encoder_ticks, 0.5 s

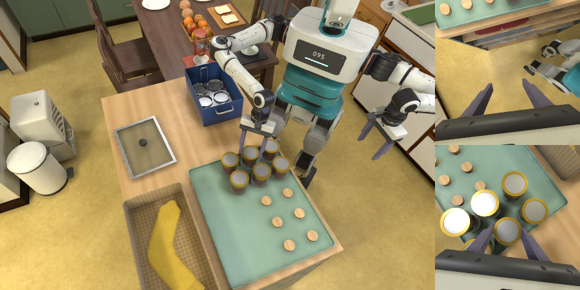R joints 94 23 -96 93 -101 76 59, 543 -59 90, 29 6 -95, 21 -98 0, 73. L joints 108 79 -88 128 -75 103 11, 322 330 178, 0 0 -100, -64 -77 0, 84. Torso joints 385. Base. Camera 1158 180 1068, -48 -32 -82, -55 83 0
3121,2315,954,3103,896,2917,2723,73,3279,2952,1042,3505,1196,3221,2173,84,385,0,0,2048

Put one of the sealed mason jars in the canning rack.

3210,2318,1004,3091,987,2996,2691,64,3280,2952,1042,3506,1197,3222,2173,84,385,0,0,2048
